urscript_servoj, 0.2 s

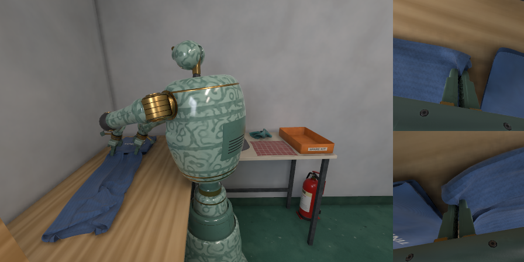R joints 76 -5 -97 64 74 -68 56, 537 118 851, 36 24 -90, -65 76 -6, 4. L joints 81 20 -98 54 -140 77 66, 654 228 850, 31 22 -92, 66 -75 5, 5. Torso joints 345. Base. Camera -556 662 1357, 66 -68 -31, -73 -68 -4
servoj([1.3269, -0.0801, -1.6886, 1.1182, 1.2862, -1.1790, 0.9758]) # right
rq_move(245) # right
servoj([1.4160, 0.3442, -1.7138, 0.9483, -2.4354, 1.3398, 1.1457]) # left
rq_move(244) # left
set_torso([0.345])
set_base([0.000, 0.000, 0.0000])

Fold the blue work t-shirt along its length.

servoj([1.4256, -0.0568, -1.7098, 1.2318, 1.3364, -1.3009, 1.0788]) # right
rq_move(255) # right
servoj([1.4713, 0.4173, -1.6820, 1.0989, -2.4443, 1.3561, 1.2065]) # left
rq_move(255) # left
